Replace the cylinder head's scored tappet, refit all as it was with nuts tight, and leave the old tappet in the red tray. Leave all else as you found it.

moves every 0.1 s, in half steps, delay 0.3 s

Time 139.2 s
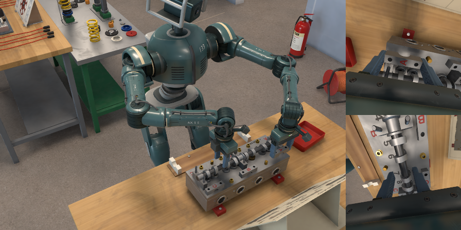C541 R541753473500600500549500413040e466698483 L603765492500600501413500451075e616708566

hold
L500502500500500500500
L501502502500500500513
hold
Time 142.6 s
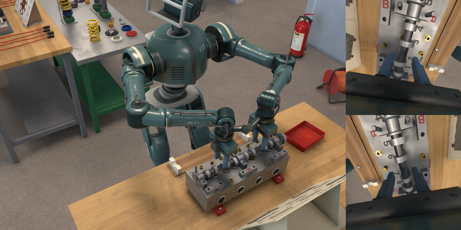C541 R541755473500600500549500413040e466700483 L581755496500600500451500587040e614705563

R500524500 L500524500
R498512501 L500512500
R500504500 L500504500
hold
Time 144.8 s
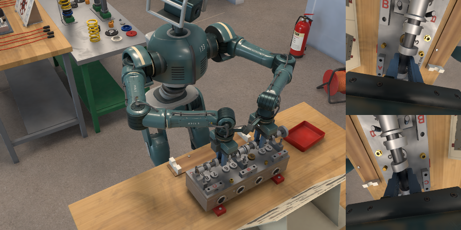C541 R541750474500600500549500413020e466698483 L581750496500600500451500587020e614701564

R464488563e465490498 L465486560
R458492575 L457490574
R452496584 L452494584
R451498586501498502500 L451494586
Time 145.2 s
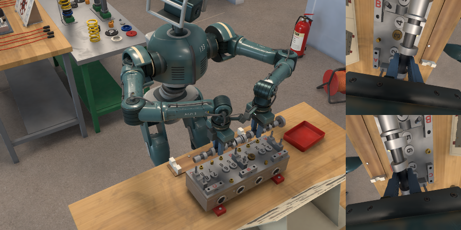C541 R536744482500600500549500413020e461694483 L576745505500600500451500587020e617699567

R451502586 L453498586
R451510582 L453506581
R456532572e478510499 L459528573
R466554557e487520499 L467552559
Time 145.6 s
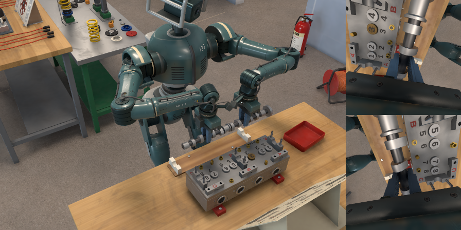C541 R526744500501600500548499413020e453694483 L566745523500600500451500587020e621700573

R478576538e495536498 L480574537502500499500
R489588517e502544499 L491586516e498522501
R496592506e504546500 L498590505e498546505
R499592503e505548502 L501590502e496556506
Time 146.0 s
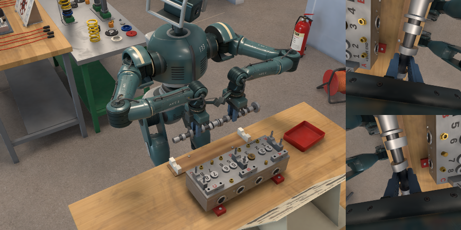C541 R519755513501600500549499413020e450699483 L559756535500600500451500587020e623706575

R498590501e506548504 L501588502e493550505
R500584500e506542504 L500582500e492538503
R498562501e506530504 L500560500e492528501
R500540500e503520503 L500538500e493518498
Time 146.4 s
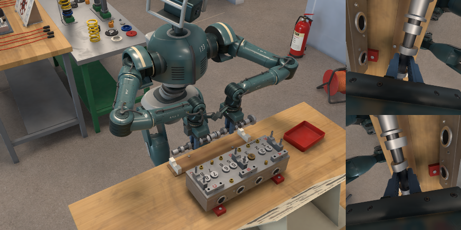C541 R519776514500600500549500413020e451710483 L558776536499600500451499587020e622716577

R500524500e503514501 L502522499e496512500
R500518500e503510501 L503516501e498508501
R500508500e503504501 L502506499e497502497
Re502500499 Le497500499
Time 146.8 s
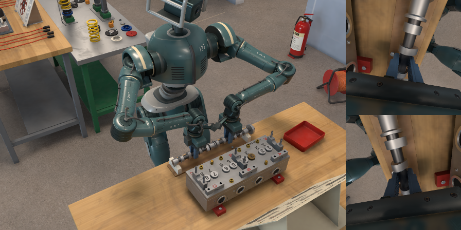C541 R519787514500600500549500413020e451715484 L558787536499600501451499587020e621722577

hold
hold
R498504501500500500520 L501504497499500498520
hold
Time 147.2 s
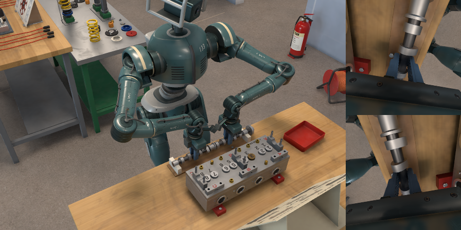C541 R519788514500600500549500413020e451716484 L558788536500600501451499587020e621722577

hold
L501502502
hold
hold
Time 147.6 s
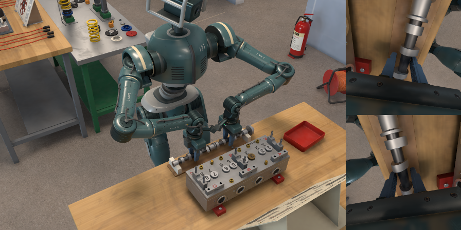C541 R518788514500600500549500413040e451716484 L558788536500600500451500587040e620722577

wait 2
R502482499 L500496500
R502462499 L500494500
R499446498 L500490500
R497442499500502500510 L500488500
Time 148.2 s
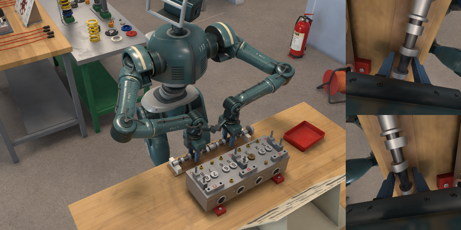C541 R518787514500600500549500413040e451716484 L558788536500600500451500587040e620722577

R492452495 L500484500
R482468487 L498480501
R470482477 L498476501
R457494465 L500474500500500500504
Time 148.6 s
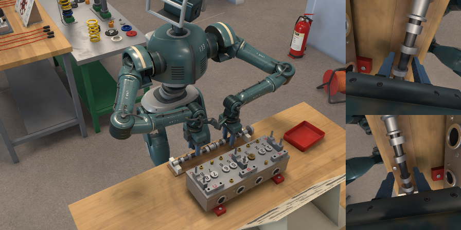C541 R518776513500600500548500412050e449710483 L558786536500600500451500587040e621721577

R439500450e418486515 L500472500
R422500439e403482525 L500470500
R414500434e400484535 L499472498e506480498
R415500431 L501474497
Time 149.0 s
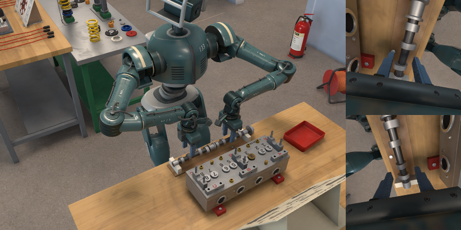C541 R508774505500600500548500412050e436707485 L558780536500600500451500587044e621719577

R418500424 L503476497
R427500418 L504478494500502500500
R441500409 L507480491
R459500400 L508480488
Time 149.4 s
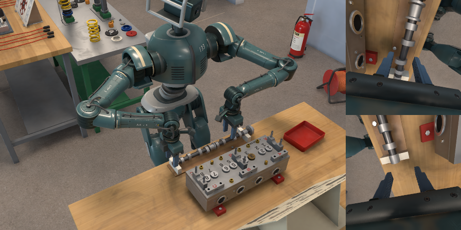C541 R492774493500600500548500413050e420705492 L558775536500600500451500587044e622716576

R483500391 L512480485
R506500391e536498476 L513480484
R527500394e559494463 L513478484
R543500397 L515476482
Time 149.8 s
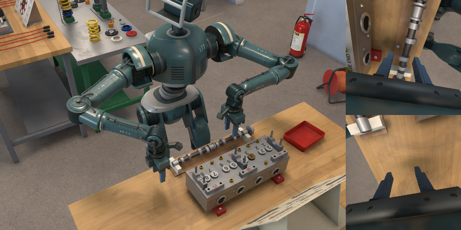C541 R480774469500600500548500412050e412704497 L560770533500600500452500588044e622713576

R554498399497500499500 L515474482
R560498403 L515474482
R559500406 L513478484
R557500413 L512480485
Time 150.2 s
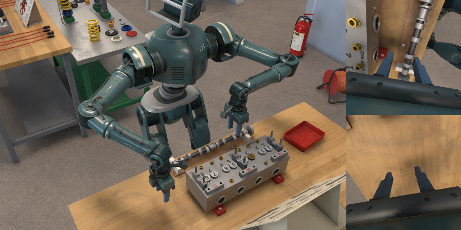C541 R488774447500600501548501412050e427704488 L563765529500600500452500588044e623710576

R543500433 L510484486
R533502451 L508484488
R521512471 L505486492
R513520484 L506490493
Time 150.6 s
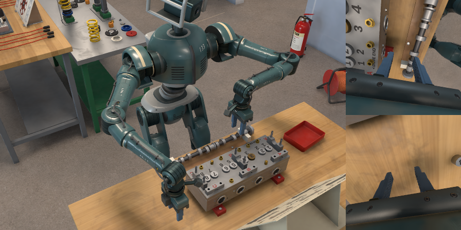C541 R498774429500600501548501413050e448707483 L566761526500600500451500587044e623708575

R506526493 L504494494
R503528497 L503496497
R502520499
hold
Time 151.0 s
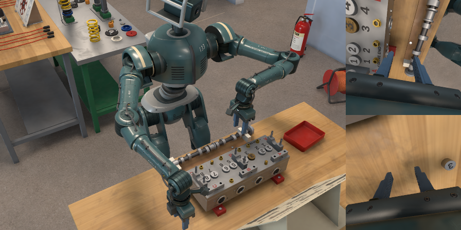C541 R501777424500600500548500413050e456710483 L567758524501600500451500587044e623706575

hold
hold
B501500500
B509498500
